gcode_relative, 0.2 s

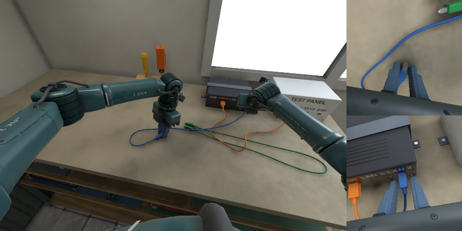R 708 -174 46, 65 0 -76, 1 -100 0, 25. L 508 149 16, -16 13 -98, -65 -76 1, 18. Base. Head 13 42. Camera 111 18 485, 73 16 -67, 22 -98 0

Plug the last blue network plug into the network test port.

T2 G91 G1 X0.0 Y0.0 Z0.0 A0.0 B0.0 C0.0 S0.0
